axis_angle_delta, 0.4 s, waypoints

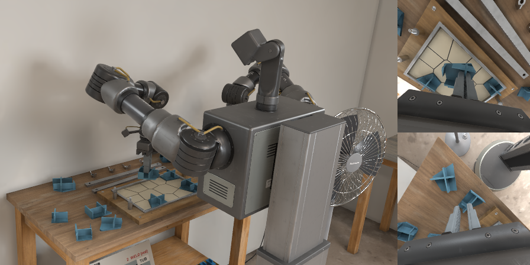R 362 -223 80, 1 0 -100, -82 57 0, 17. L 490 74 92, 0 0 -100, 50 -87 0, 3. Base. Camera -739 1078 808, 66 -67 -33, -69 -72 8

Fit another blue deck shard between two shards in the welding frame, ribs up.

right position: -0.2 -6.2 -3.0; rotation: -0.03 0.06 -1.00 6.9
left position: -2.7 -9.2 -1.0; rotation: 0.00 0.00 1.00 51.2; gripper: 0.0
base: 0.1 0.0 0.0
